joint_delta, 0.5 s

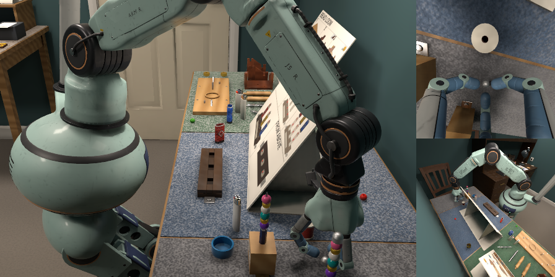R joints 59 50 79 11 47 -29, 278 -518 14, 0 0 -100, 80 -60 0, 23, tips 0 -20 133, 17 10 133, -17 9 133. Torso joints 248. Base. Camera -106 -951 548, 30 83 -47, 94 -34 0

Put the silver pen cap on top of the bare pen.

R498516498502485499500t500500500i500500500m500500500 B500500500
